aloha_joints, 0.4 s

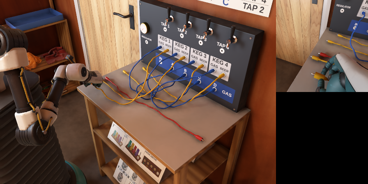R joints -20 18 138 11 -67 50, 367 -235 32, 21 42 -88, 90 -44 1, 2, tips 18 34 106, 18 57 108, 7 43 66, -10 40 59, -21 40 53. Torso joints 296. Base. Camera -508 -947 754, 73 37 -58, 43 -90 -4
[-0.343, 0.310, 2.405, 0.187, -1.167, 0.869, 0.02, 0.018, 0.034, 0.106, 0.018, 0.057, 0.108, 0.007, 0.043, 0.066, -0.010, 0.040, 0.059, -0.021, 0.040, 0.053, 0.296, 0.000, 0.000, 0.000]

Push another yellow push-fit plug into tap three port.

[-0.216, 0.523, 2.422, 0.060, -1.329, 1.352, 0.00, 0.019, 0.042, 0.102, 0.020, 0.049, 0.104, 0.007, 0.044, 0.063, -0.010, 0.041, 0.057, -0.021, 0.042, 0.052, 0.296, 0.000, 0.000, 0.000]
